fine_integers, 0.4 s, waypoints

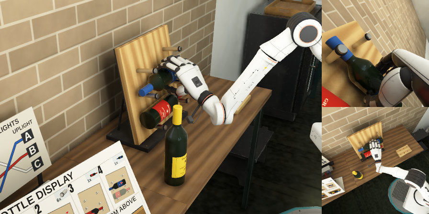R 776 -254 241, 58 -77 -24, 23 -13 96, 68, tips 22 20 176, 30 108 178, 6 109 178, -18 108 173, -39 108 155. Base. Camera 930 1244 897, -8 -88 -47, -100 8 2
77575,-25430,24071,17018,6743,3805,6768,2164,1977,17647,2991,10816,17772,590,10935,17811,-1818,10794,17288,-3876,10805,15515,0,0,0

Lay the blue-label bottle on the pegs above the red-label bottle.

77602,-25478,23842,16996,6788,3738,5475,2159,1964,17637,2990,11015,17780,582,11124,17828,-1826,10985,17306,-3876,10905,15515,1,1,0
